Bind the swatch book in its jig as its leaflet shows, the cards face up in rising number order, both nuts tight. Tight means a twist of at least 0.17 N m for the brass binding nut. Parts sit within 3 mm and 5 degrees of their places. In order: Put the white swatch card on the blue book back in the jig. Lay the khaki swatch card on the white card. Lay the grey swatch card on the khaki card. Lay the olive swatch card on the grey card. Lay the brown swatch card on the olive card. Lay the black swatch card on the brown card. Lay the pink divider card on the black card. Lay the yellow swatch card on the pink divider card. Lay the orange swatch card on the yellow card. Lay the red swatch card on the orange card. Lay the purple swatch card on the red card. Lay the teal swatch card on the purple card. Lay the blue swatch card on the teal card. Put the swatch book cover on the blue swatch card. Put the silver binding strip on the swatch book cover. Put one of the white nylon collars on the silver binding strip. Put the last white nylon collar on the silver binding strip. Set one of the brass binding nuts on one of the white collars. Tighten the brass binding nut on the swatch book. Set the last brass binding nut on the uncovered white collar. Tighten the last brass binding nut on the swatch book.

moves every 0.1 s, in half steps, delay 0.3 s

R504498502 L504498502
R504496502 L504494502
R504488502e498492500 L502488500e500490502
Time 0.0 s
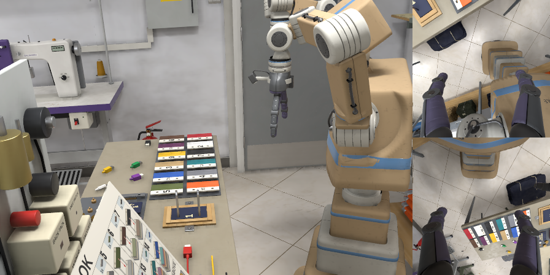C522 R556582582500600500464500407126t500426646i500574647e598540622 L547601525500600500536500593126t500575646i500426647e570535472

R504478500e498482498 L502478500e498480500
R504468500e498472498 L504468502e496470500
R504460500e498466498 L504458502e496462502
R504452502e498462498 L504452502e500458504
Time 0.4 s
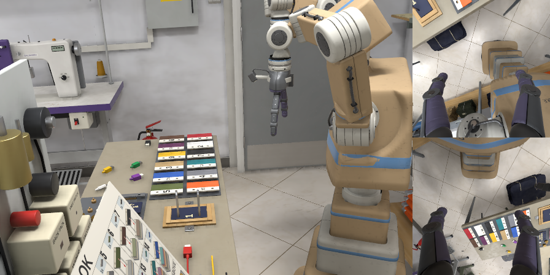C522 R556581583500600500464500407126t500426646i500574647e598540622 L547599525500600500536500593126t500575646i500426647e571534472

R504444502e498462500 L504446500e504454506
R504446502e498462500 L502446500e502454506
R502454502e498462498 L502452502e498456504
R502458502e498464498 L502458502e496460502
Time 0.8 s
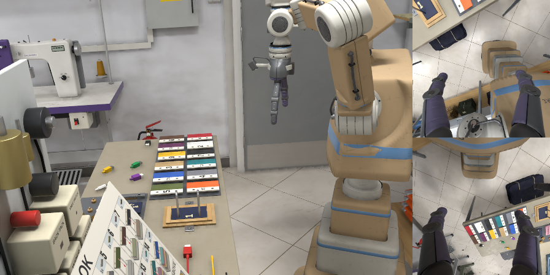C522 R556572582500600500464500407126t500426646i500574647e598532622 L547590525500600500536500593126t500575646i500426647e571526473

R502458502e498462498 L502458502e496460500
R504460502e498462498 L504458502e496460500
R504456502e498462498 L504454502e496458502
R504456500e498460498 L504456502e496458500
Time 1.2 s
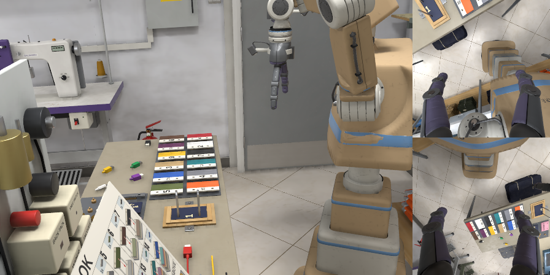C522 R556562582500600500464500407126t500426646i500574647e598523622 L547580525500600500536500593126t500575646i500426647e571517473

R504458502e498462498 L504458500e496460500
R504454502e498462498 L502454500e498458502
R504456502e498462498 L502456502e498458502
R504456502e498460498 L504454502e498458502
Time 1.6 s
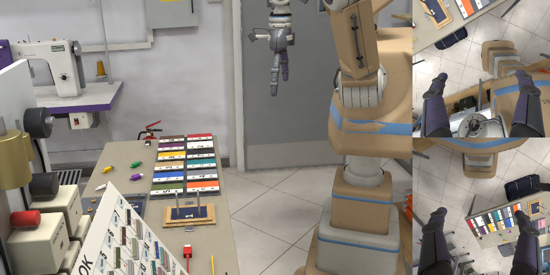C522 R556553582500600500464500407126t500426646i500574647e599515622 L547572525500600500536500593126t500575646i500426647e571508473

R504460502e498462498 L504458502e496460500
R502458500e498462498 L504458502e496460500
R502458500e496462498 L504458500e496460502
R504456502e496462500 L504454500e498458502
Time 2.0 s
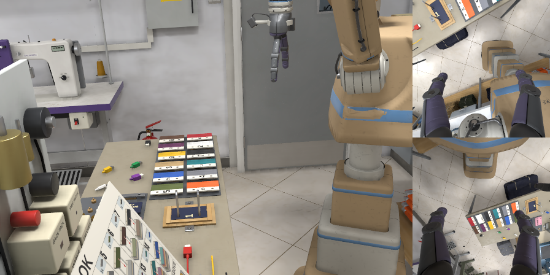C522 R556544582500600500464500407126t500426646i500574647e599506622 L547562525500600500536500593126t500575646i500426647e571499473

R504454502e498460500 L502454502e498458502
R504456502e498460500 L504456502e496458502
R504458502e496462498 L504458502e496460502
R504458502e496462500 L504456502e498458502
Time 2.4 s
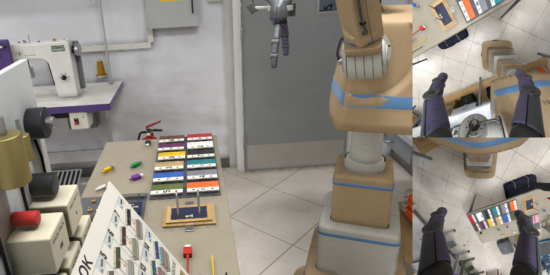C522 R556535582500600500464500407126t500426646i500574647e599497621 L547553525500600500536500593126t500575646i500426647e570490473

R504458502e498460500 L502458502e496460502
R504464502e498460498 L502464502e492464498
R504474502e498466498 L504474502e490470496
R504484502e498480498 L504482500e492482498
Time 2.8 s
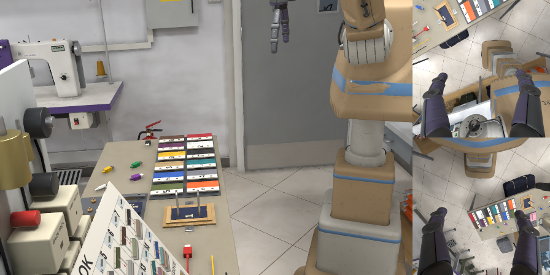C522 R556526582500600500464500407126t500426646i500574647e599488621 L547544525500600500536500593126t500575646i500426647e570481474

Le498494500
R504496502 L504496502
hold
hold
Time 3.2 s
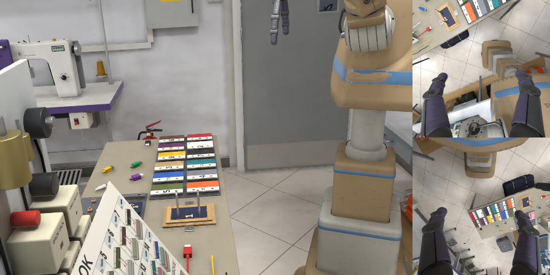C522 R556522582500600500464500407126t500426646i500574647e599481621 L546540525500600500536500593126t500575646i500426647e569474473

hold
B501500498
B504502491
B510504478
B516507463
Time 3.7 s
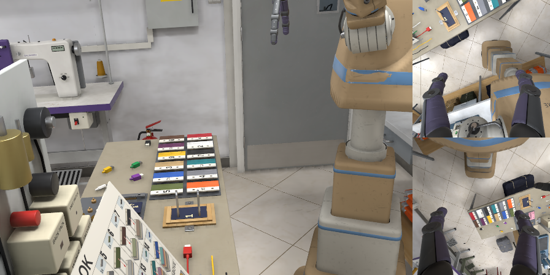C522 R556522582500600500464500407126t500426646i500574647e599481621 L547540525500600500536500593126t500575646i500426647e569474473

B521509450
B526510440
B530512432
B532513426
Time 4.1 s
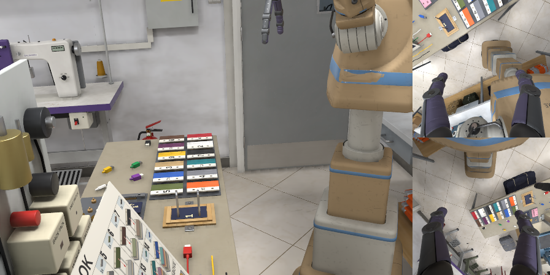C522 R553522586500600500458500409126t500426646i500574647e598481623 L541540530500600500542500591126t500575646i500426647e559474477

B533512425
B533512426
B531512430
B527511437
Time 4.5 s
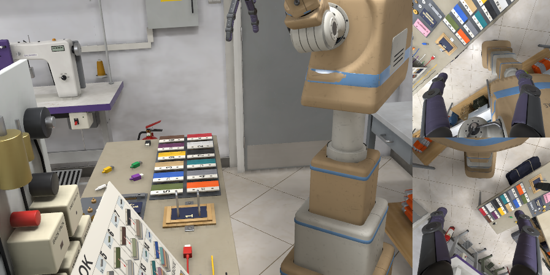C522 R545522600500600500442500419126t500426646i500574647e597481627 L522540548500600500558500581126t500575646i500426647e530474491

B522509448
B517507460
B512505474
B505502489
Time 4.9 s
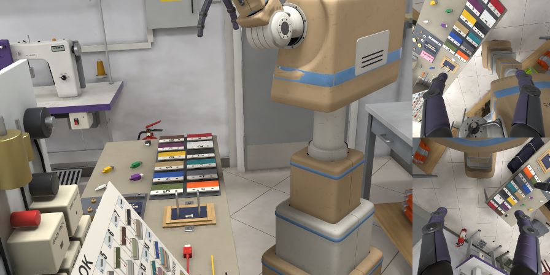C522 R540522617500600500426500433126t500426646i500574647e597480632 L506540570500600500574500567126t500575646i500426647e503474513

hold
hold
hold
hold
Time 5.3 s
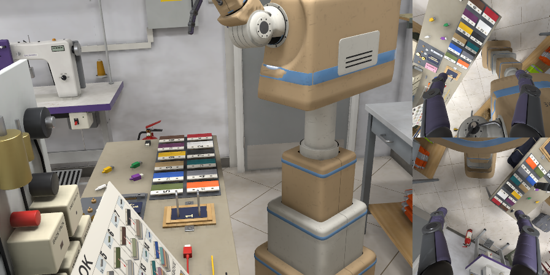C522 R539522623500600500421500439126t500426646i500574647e597480633 L502540580500600500579500561126t500575646i500426647e494474523

hold
hold
hold
hold
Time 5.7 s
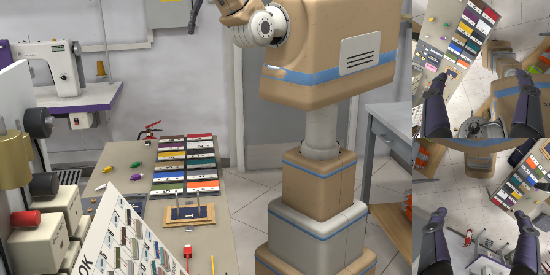C522 R540522623500600500421500439126t500426646i500574647e597481634 L502540579500600500579500561126t500575646i500426647e494474523

hold
L499498498500496500500
L492496498503486501500
L484494496507476500500e498506480
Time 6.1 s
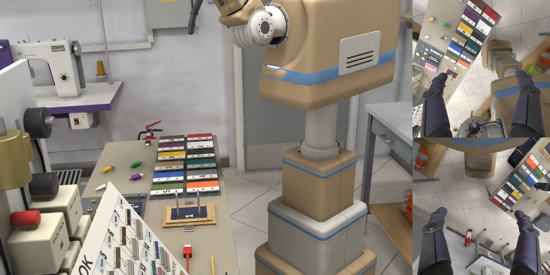C522 R540522623500600500421500439126t500426646i500574647e597481633 L502540579500600500579500561126t500575646i500426647e494474523

L474494492509466499500e496508470
L465494488512456497500e495512464
L458494483514448496500e493516456
L453496479515440494500e494520450
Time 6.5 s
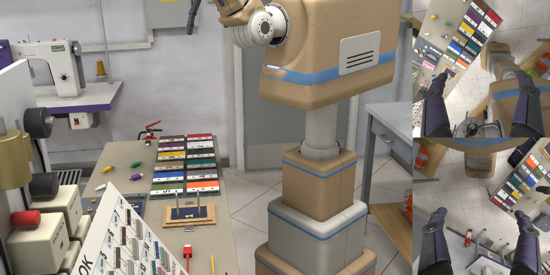C522 R540522623500600500421500439126t500426646i500574647e597481634 L500540579500600502573498568126t500575646i500426647e493475521

L446498476516430491500e492526447
L443502471518424487500e489534442
L441510467519418482500e489542437
L443520466519414477500e487552438
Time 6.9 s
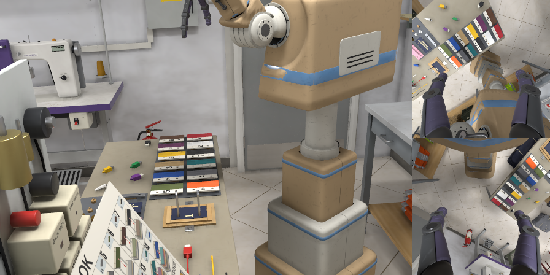C522 R540522623500600500421500439126t500426646i500574647e597481634 L490539576502599513542488590126t500575646i500426647e492479511

L446530467518410471500e482560441
L450540469516408463500e478568446
L455552475514410457500e475576452
L466564485511412452500e472582461
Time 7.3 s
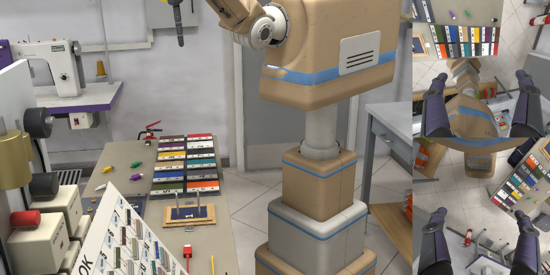C522 R540522623500600500421500439126t500426646i500574647e597481634 L477542569504596528482473595126t500575646i500426647e489488497

L477572497508414447500e468588473
L490580511503418442500e464590486
L502584524498426441500e462588502
L514584536490432439500e456584516
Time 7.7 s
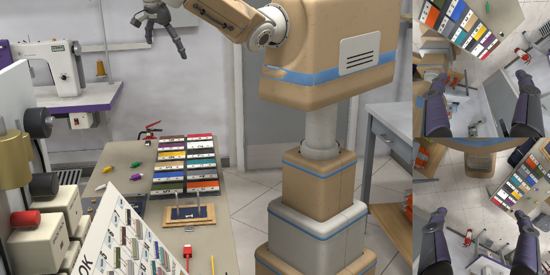C522 R540522623500600500421500439126t500426646i500574647e597481634 L467553565511590543421481559126t500575646i500426647e484504487

L527584547484438440500e454578532
L539582556478444443500e454572543
L549576560474448448500e456564556
Re496502498 L555570558468452454500e458552564
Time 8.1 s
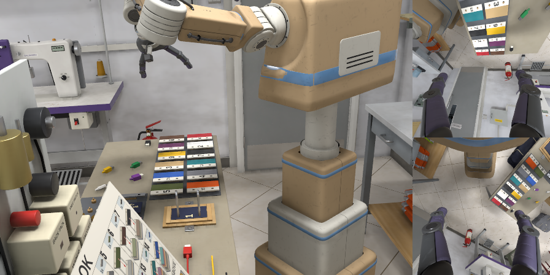C522 R540522623500600500421500439126t500426646i500574647e597481634 L466571570523583551403523506126t500575646i500426647e476524486

L557562555463456461500e461538572
L560560551458458467500e461524583
L554556540456462477500e469506581
L543548530458464487500e475496580
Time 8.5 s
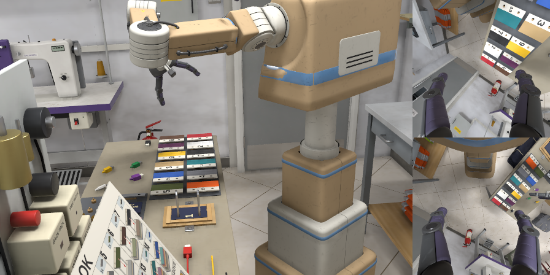C522 R540522623500600500421500439126t500426646i500574647e597480634 L476588582536580548424555465126t500575646i500426647e466537497

L535544521458462495500e480484577
L525540511460462503500e482476573
L511536503463464508500e490470566
L501530497466466513500e497466567
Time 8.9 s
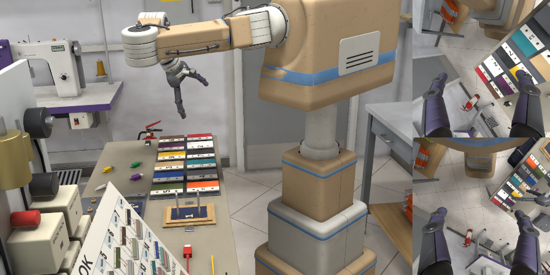C522 R540522623500600500421500439126t500426646i500574647e598480633 L486601591540586532450550429126t500575646i500426647e459540515

L492524493471466517500e498466557
Re493506504 L483518491475468521500e502464552
L478512490480470521500e505468544
L474508487483472522500e507468540
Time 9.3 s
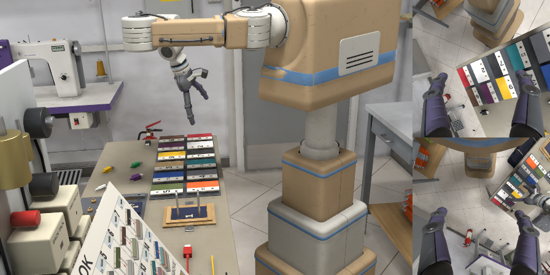C522 R540522623500600500421500439126t500426646i500574647e597480633 L488610592529594516471525408126t500575646i500426647e457534530

R504498500 L475504489486476520500e507466533
L478500490489480518500e508470525
L479496492493484516500e507478519
L485496495495488512500e504488514
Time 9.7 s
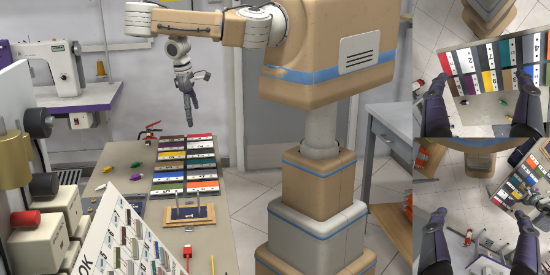C522 R540522623500600500421500439126t500426646i500574647e597480633 L483613590512599505491506401126t500575646i500426647e458526539

L493498495e503492510
L499498498499498503500e502494503
Le501498502
hold
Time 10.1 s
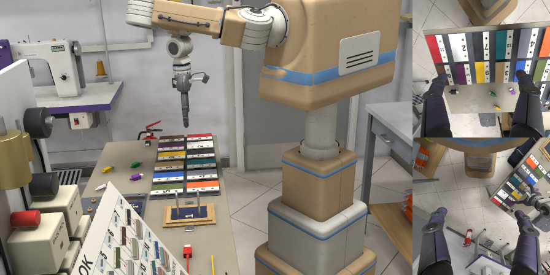C522 R540522623500600500421500439126t500426646i500574647e597481634 L477614588501600501503500400126t500575646i500426647e459522543

L504496500
hold
hold
L503496498
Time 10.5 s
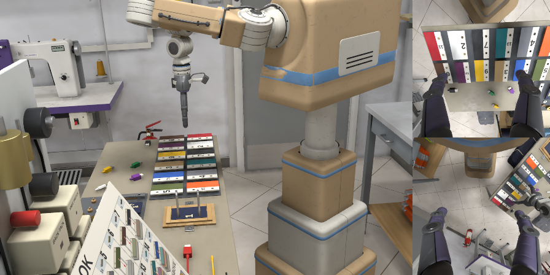C522 R540522623500600500421500439126t500426646i500574647e597481634 L477614588500600500504500400126t500575646i500426647e460521543

L506494499
hold
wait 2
L510512513t500491500i500510500
L516530528t500488500i500512500
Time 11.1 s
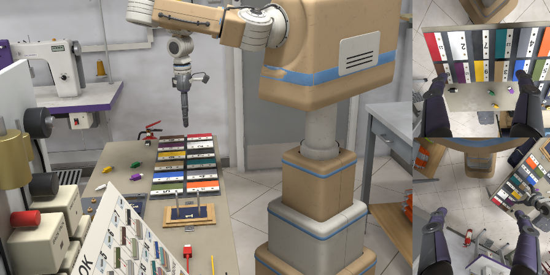C522 R540522623500600500421500439126t500426646i500574647e597481634 L477614588500600500504500400126t500575646i500426647e460520543

L523548544t500489500i500511500
L530564555t500492500i500511500
L533574560t500493500i500511500
L532578558i500511500
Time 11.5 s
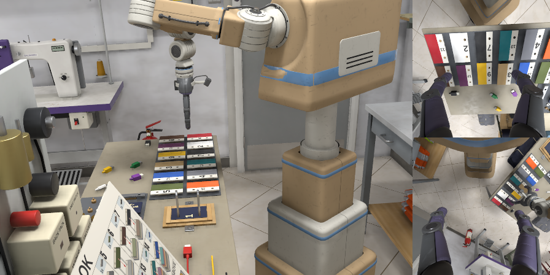C522 R540522623500600500421500439126t500426646i500574647e597481634 L479618592500600500504500400112t500565646i500436647e460522548

L525572548t500494500i500511500
L519558533t500494500i500511500
L511538519t500493500i500511500
L507520508t500492500i500504500
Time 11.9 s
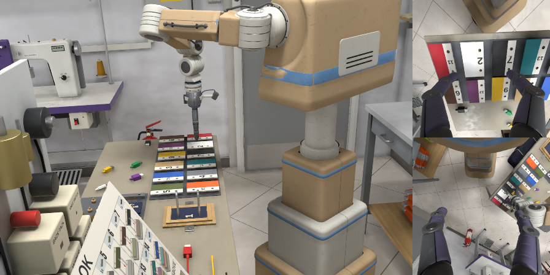C522 R540522623500600500421500439126t500426646i500574647e597481634 L485635604500600499504499400091t500556646i500448647e464533564

L504508502t500492500i500505500
L503502501t500492500
L503498501500498500500t500502500i500501500
Lt500496499i500513498
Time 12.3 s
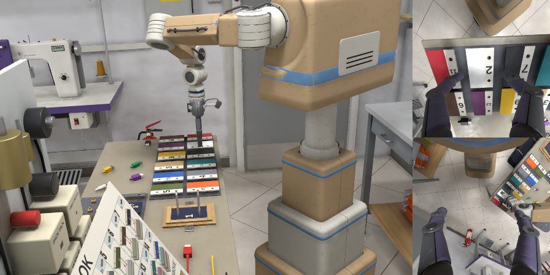C522 R540522623500600500421500439126t500426646i500574647e597481633 L487643608500600500504500400072t500548646i500458647e467540570

Lt500496500i500501500
Lt500488499i500514498
L503498498t500497500i500495500
L503506498501502502500i500495500e504500507
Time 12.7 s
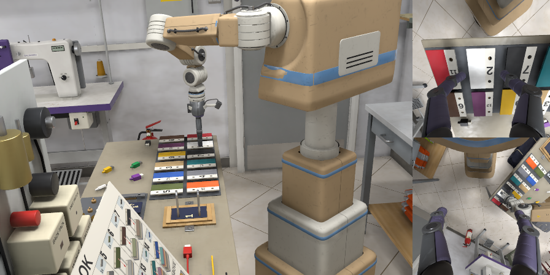C522 R540522623500600500421500439126t500426646i500574647e597481633 L487643608500600500505500400061t500543646i500465646e467541570

L503516498t500503500
L502520499
L502520499
L502514499
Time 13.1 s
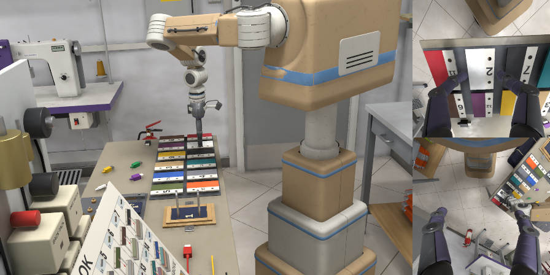C522 R540522623500600500421500439126t500426646i500574647e597481633 L487645608500600500504500400057t500538646i500464646e467541571

L503506498
L504500500
hold
hold
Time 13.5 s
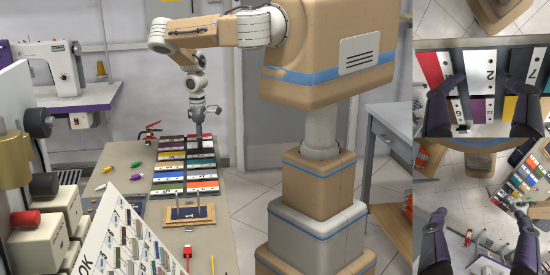C522 R540522623500600500421500439126t500426646i500574647e597481633 L487649608500600500504500400060t500539646i500462646e468544571

hold
Lt500495500i500505500
L502496499
Lt500495500
Lt500499500i500501500
Lt500494499i500509499
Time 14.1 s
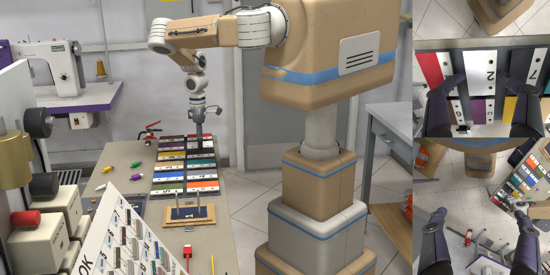C522 R540522623500600500421500439126t500426646i500574647e597481633 L487649608500600500504500400057t500537646i500463646e468544571

L502492499t500488497i500518496
L503472498t500483496i500526494
L503452489
L497436460t500482496i500525493
L493432428
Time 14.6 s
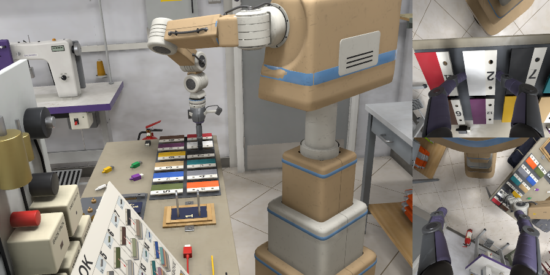C522 R540522623500600500421500439126t500426646i500574647e597481633 L487649608500600500504500400051t500534646i500466646e468544571

L487448399e465462412
L483466376e465476388
L483478368e471500371
L483482368e484510361
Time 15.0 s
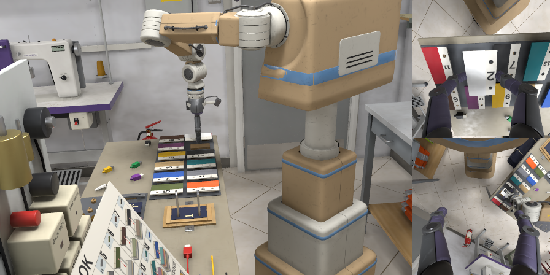C522 R540522623500600500421500439126t500426646i500574647e597481633 L486637600499600501504501400050t500533646i500467646e463536562

L482480367
L483478371
L483480368
L484482370
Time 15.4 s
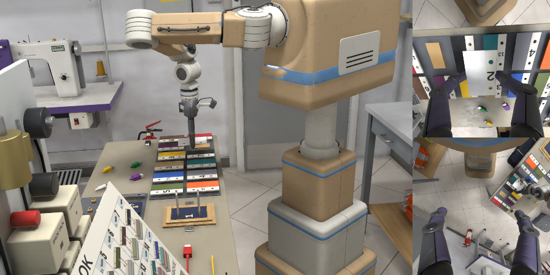C522 R539522623500600500421500439126t500426646i500574647e597480633 L481631573500600501504501400050t500533646i500467646e457534534

L486482374
Re496506500 L486482369e613524356
L487484366e619492379
L484488366e613458408
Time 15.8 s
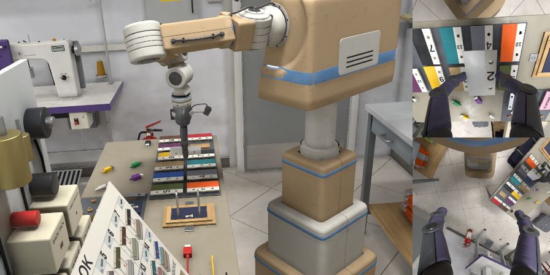C522 R540522623500600500421500439126t500426646i500574647e597480634 L477627545500600501504501400050t500533646i500467646e466538498

L488494384e591444445
L492500403e568438465
L496500433e543456482
L497498463e521478492
